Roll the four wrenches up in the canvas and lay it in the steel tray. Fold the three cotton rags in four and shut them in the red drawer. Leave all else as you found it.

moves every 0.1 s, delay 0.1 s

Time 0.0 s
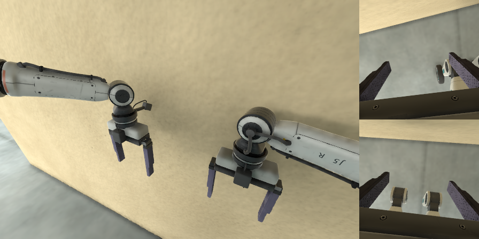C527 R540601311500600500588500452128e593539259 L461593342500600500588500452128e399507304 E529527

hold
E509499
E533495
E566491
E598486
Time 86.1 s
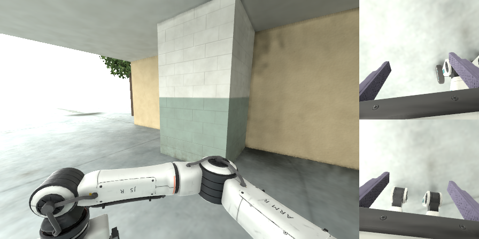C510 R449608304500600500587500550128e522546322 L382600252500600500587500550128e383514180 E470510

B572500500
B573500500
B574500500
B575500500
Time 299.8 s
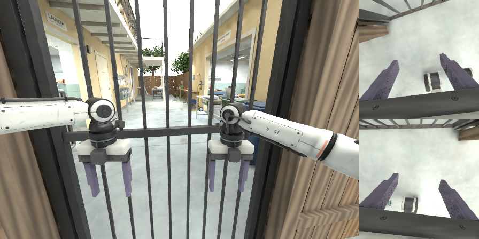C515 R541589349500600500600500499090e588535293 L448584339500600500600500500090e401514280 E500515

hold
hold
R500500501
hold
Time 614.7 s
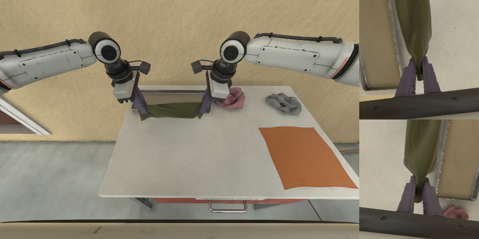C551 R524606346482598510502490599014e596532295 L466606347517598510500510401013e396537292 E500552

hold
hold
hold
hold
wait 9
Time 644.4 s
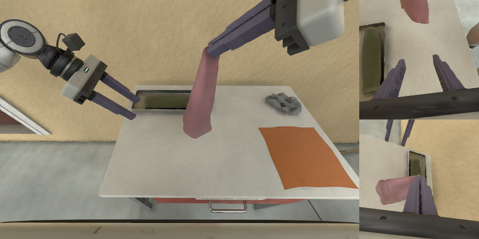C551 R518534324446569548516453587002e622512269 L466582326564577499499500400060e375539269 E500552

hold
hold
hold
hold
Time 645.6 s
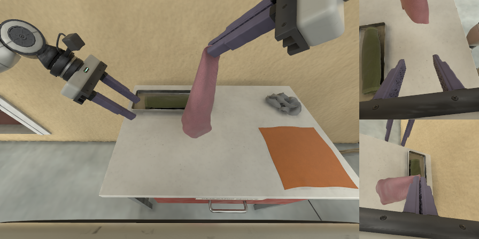C551 R518534324446569548516453587002e622512269 L466582326564577499499500400060e375539269 E500552

hold
hold
hold
hold
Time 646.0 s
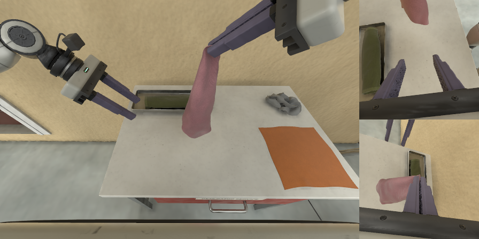C551 R518534324446569548516453587002e622512269 L466582326564577499499500400060e375539269 E500552

hold
hold
hold
hold
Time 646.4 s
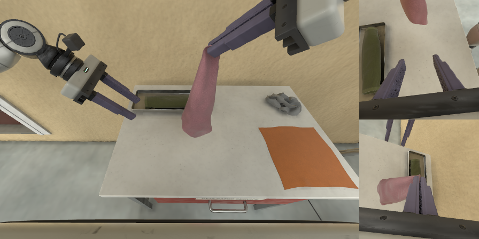C551 R518534324446569548516453587002e622512269 L466582326564577499499500400060e375539269 E500552

hold
hold
hold
hold
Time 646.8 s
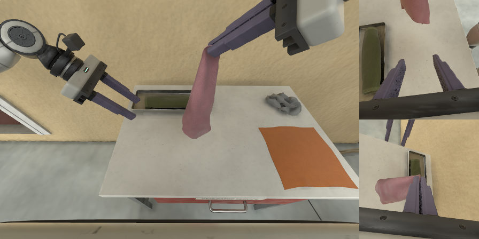C551 R518534324446569548516453587002e622512269 L466582326564577499499500400060e375539269 E500552

hold
hold
hold
hold
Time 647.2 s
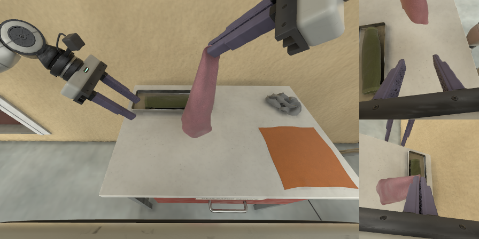C551 R518534324446569548516453587002e622512269 L466582326564577499499500400060e375539269 E500552

hold
hold
hold
hold
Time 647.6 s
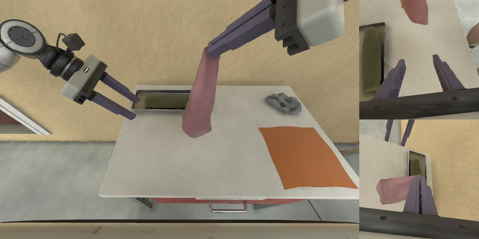C551 R518534324446569548516453587002e622512269 L466582326564577499499500400060e375539269 E500552

hold
hold
hold
hold
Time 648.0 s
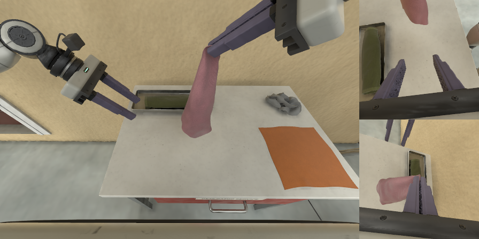C551 R518534324446569548516453587002e622512269 L466582326564577499499500400060e375539269 E500552

hold
hold
hold
hold
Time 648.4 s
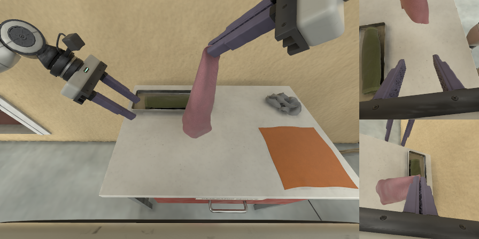C551 R518534324446569548516453587002e622512269 L466582326564577499499500400060e375539269 E500552

hold
hold
R500500500501498499500
R500500500503495497500
R500499500505493496500
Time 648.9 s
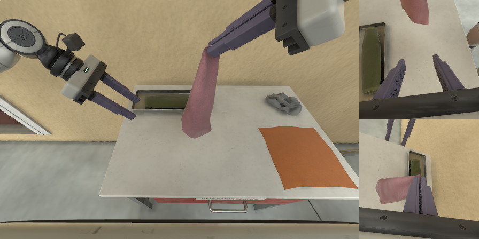C551 R518534324446570547512451586002e622512269 L466582326564577499499500400060e375539269 E500552

R499499500506491495500
R499500500507490493500
R499500500507489492500
R500500500507489492500
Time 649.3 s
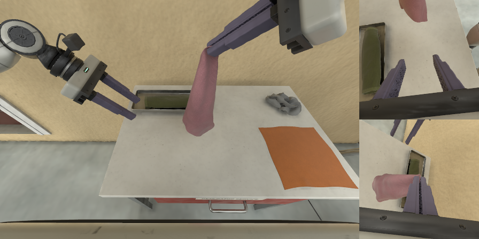C551 R517534324446570546494442581002e621512270 L466582326564577499499500400060e375539269 E500552

R500500500508489493500e499498500
R499500499508488493500
R499500499508488493500
R500500500507489492500
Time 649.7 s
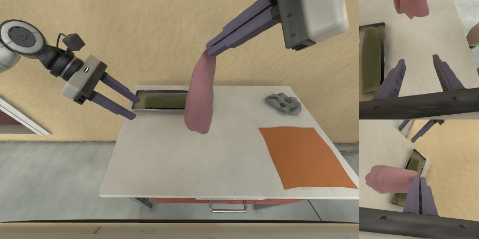C551 R517534323445571544473435571002e621512271 L466582327564577499499500400060e375539269 E500552

R500500500507489492500
R499500500508489493500
R499500500508489493500
R500500500508488493500
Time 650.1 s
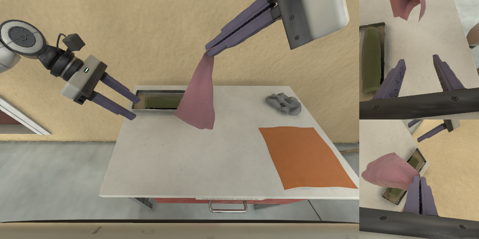C551 R517534323446572543454432557002e620512272 L466582326564577499499500400060e375539269 E500552

R500500500507488492500
R500500500507489492500
R499500500508489493500
R499500500508489493500
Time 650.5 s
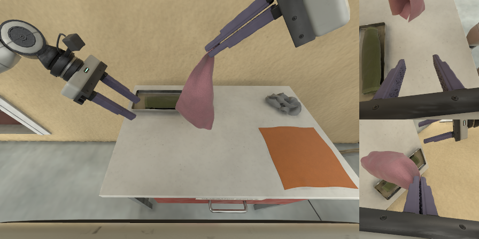C551 R517534323447574542438433540002e619512273 L466582326564577499499500400060e375539269 E500552

R500500500507488493500e498498501
R500500500507488492500
R500500500508489492500
R500500500508489493500
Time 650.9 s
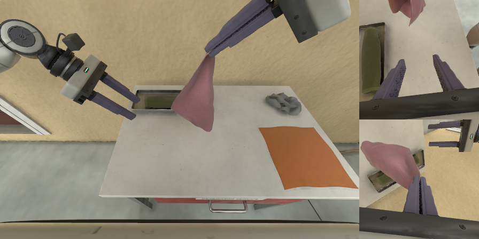C551 R517534324449575541425438521002e618511274 L466582326564577499499500400060e375539269 E500552

R499500500507489493500
R499500500507489493500
R500500500508488493500
R500500500508488492500
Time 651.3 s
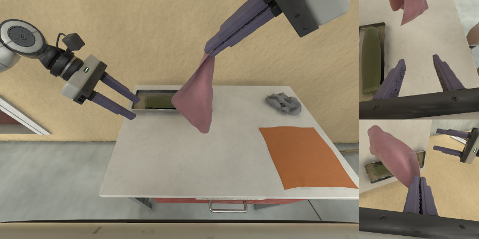C551 R517534323450576541417445500002e617512275 L466582326564577499499500400060e375539269 E500552

R500500501507489492500
R500499501507490493500
R500500500507490494500e499497499
R500500499505492495500 Le499497499
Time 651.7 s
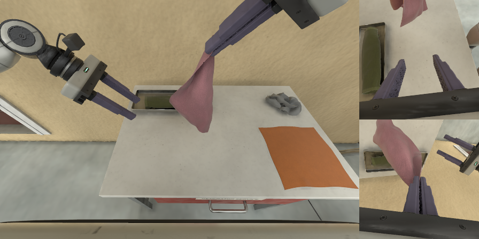C551 R517534324451577541413455480002e616511276 L466582326564577499499500400060e375539269 E500552

R500500500504494496500
hold
hold
hold
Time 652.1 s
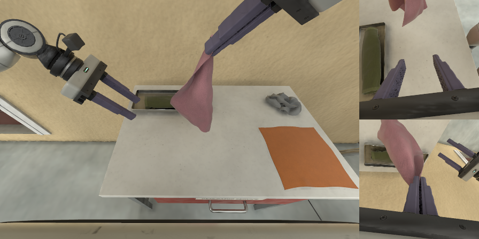C551 R517534324452578541412459474002e616510276 L466582326564577499499500400060e375538269 E500552

hold
hold
hold
hold
hold
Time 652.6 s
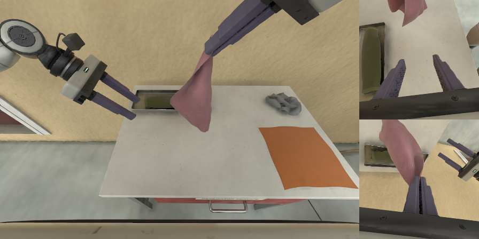C551 R517534324452578541412459474002e616510276 L466582327564577499499500400060e375538269 E500552

hold
hold
hold
hold
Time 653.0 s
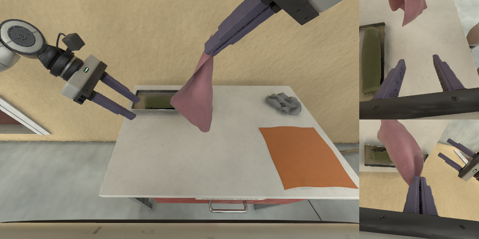C551 R517534324452578541412459474002e616510276 L466582326564577499499500400060e375538269 E500552

hold
hold
hold
hold
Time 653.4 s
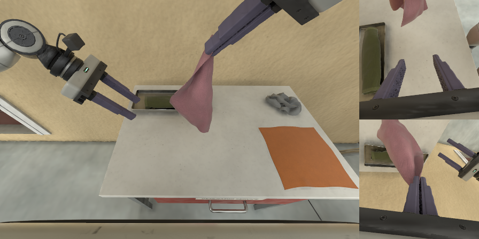C551 R517534324452578541412459474002e616510276 L466582326564577499499500400060e375538269 E500552

hold
R500500499501498499500 L500499500500501499500
R500500499503495498500 L501498499500501498497
R500500499504493496500 L503497498500501497500
R500500499505492495500 L504496497500502496500
R499500499506490495500 L503496497500502495500
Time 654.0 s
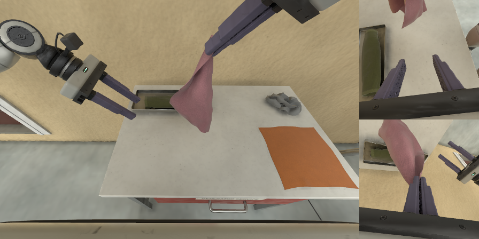C551 R517534323452578541413463467002e616511276 L466581326566575499498500400057e374538269 E500552

R500500498507489495500 L503496497500502495500
R500499498507489495500 L504496498500502495500
R500499499507490495500 L504495498500502495497
R500500499507490494500 L503496497500502495500
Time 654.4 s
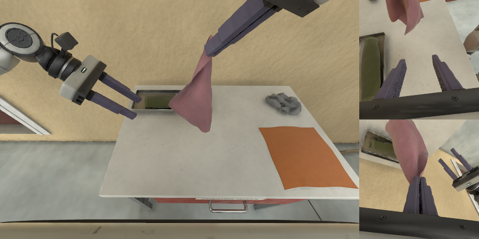C551 R517534323452578541418475449002e616512277 L468579325572569496494500400054e374540268 E500552

R500501498507489494500 L503496497500502495500
R500500498506489494500 L504495497500502496500
R500500499506489495500 L504495497500503496497
R500500499507489495500 L504496497500503495500
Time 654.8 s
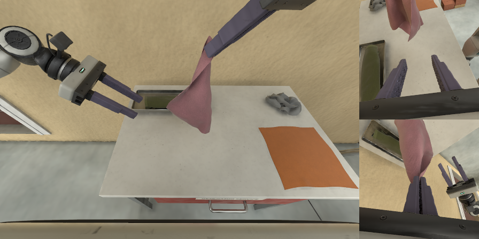C551 R517534322452578541424487436002e615512277 L469577324576565494492501400054e374541267 E500552

R500500499507490495500 L504496497500502495500
R500500498506491494500 L504496497500502495500
R500500498506491495500e500498499 L503496497500502496500
R500500499505492496500 L502497498499502497500
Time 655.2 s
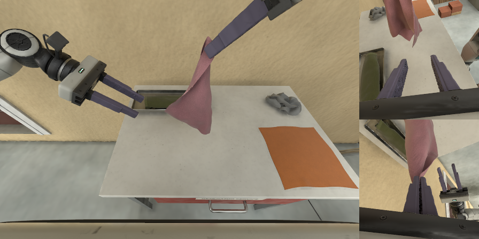C551 R517534321452578541435499424002e615513277 L471575322580559491488502401051e374542267 E500552

R500500499503495497500 L502497498500501498500
R500500500501497499500 L501499499500500498500
hold
R500500500500500500500
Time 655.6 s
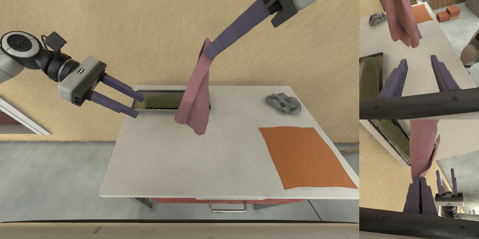C551 R517534321452578540442506419002e616513277 L472574321582556490486502401051e374543267 E500552

hold
L500500500
hold
hold
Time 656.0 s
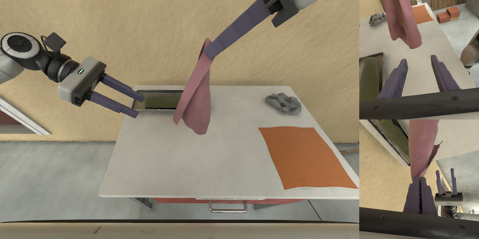C551 R517534321452578540442506419002e616512277 L472574322582556490486502401051e374543267 E500552

hold
hold
hold
hold
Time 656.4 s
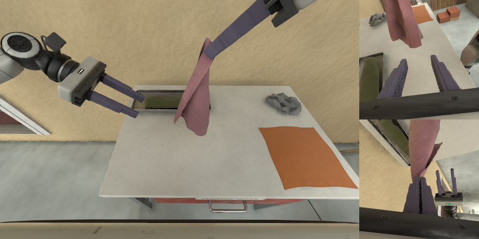C551 R517534321452578540442506419002e616512277 L472574322582556490486502401051e374543267 E500552

hold
hold
hold
hold
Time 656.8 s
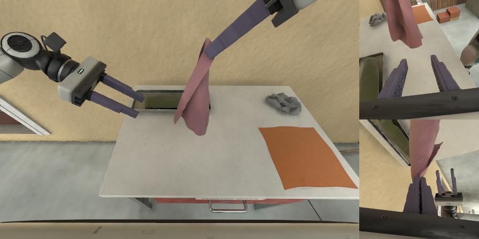C551 R517534321452578540442506419002e615512277 L472574322582556490486502401051e374543267 E500552

hold
hold
hold
hold
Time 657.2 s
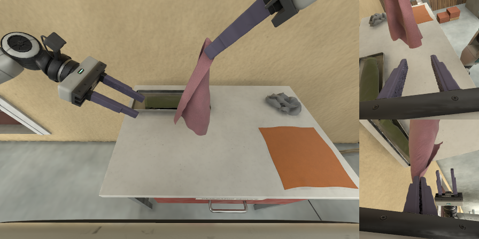C551 R517534321452578540442506419002e615512277 L472574322582556490486502401051e374543267 E500552

hold
hold
hold
hold
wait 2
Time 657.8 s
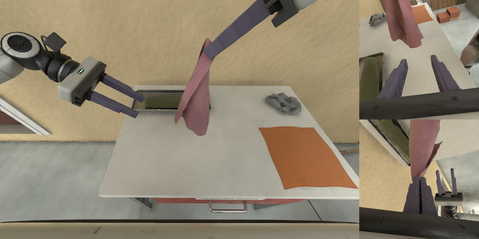C551 R517534321452578540442506419002e616512277 L472574322582556490486502401051e374543267 E500552

hold
R500500502 L502500501500498500497
R500500504 L504501501500496500500
R500500505 L506502502500494500500
R500500506 L507502503500492500500
R500500508 L508501504499490500500
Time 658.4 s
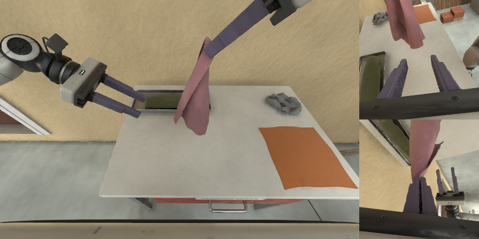C551 R517534323452578540442506419002e615513278 L474575322583556495493502400048e373543265 E500552

R500500509 L508501504499489500500
R500500509 L508501504500489499500
R500500508501500500500 L508502504500489500500
R500500508 L508503504500489500497
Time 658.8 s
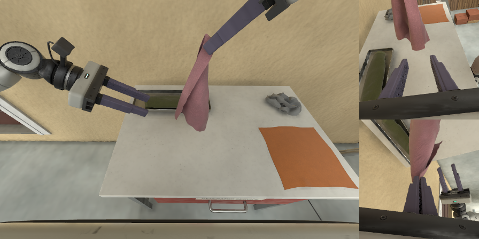C551 R517534327452578540442506419002e614513279 L477576324583556509510501400048e371542262 E500552

R500500509 L509502504500490500500e498493498
R500500509 L508501504500490500500e499494499
R500500508 L508501505500489500500e499496499
R500499508 L508502504499489499500
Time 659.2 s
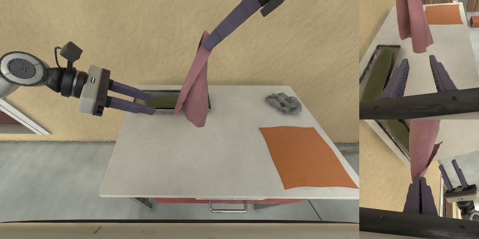C551 R517534330452578541442506419002e613513280 L481576326580556522526501403045e370540262 E500552

R500500509 L508502504499490499500
R500500509 L507502504500490500500
R500500508 L507502504500489500497
R500500508 L508502503500489500500
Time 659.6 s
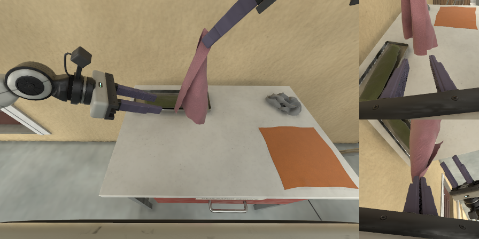C551 R517534334452578541442506419002e612514281 L484577328576556534541500409045e371539263 E500552

R501500509 L508502503499489500500
R501500509e498498501 L507502504499489499500
R500500509e498497501 L507502504500489499500
R499500508 L507502504500490500500
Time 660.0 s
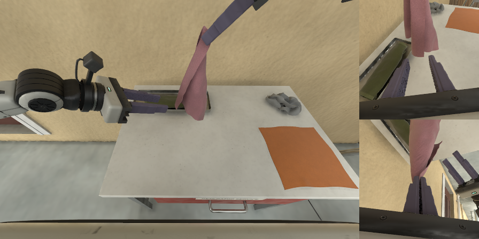C551 R517534337452578541442506419002e611514282 L487578329571556544553499416042e372540265 E500552

R500500507 L506501504500491500500
R500500506 L504501503500493500497
R500500504 L503501502500494500497
L502500501500497500497
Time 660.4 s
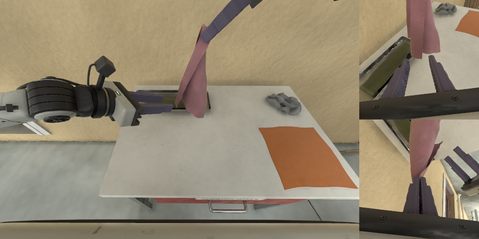C551 R517535341452578541442506419002e610514283 L490579330564555554565499424042e376543271 E500552

hold
hold
R500499500
hold
